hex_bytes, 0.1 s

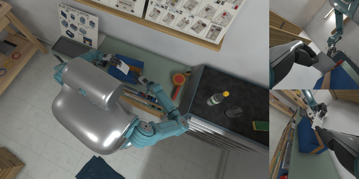R 37 1100 453, -14 97 20, -57 -24 79, 30, tips 56 104 74, 27 144 96, 5 154 102. L -135 1019 583, 81 50 -30, -47 87 16, 0, tips 16 -45 123, 20 -56 124, 5 -56 124. Base. Camera 2072, -1 94 34, 100 1 0

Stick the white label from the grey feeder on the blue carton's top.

800800800800800800B0D800800800800800800800800800800800800800800800FFF800800800800800800800800800800800800
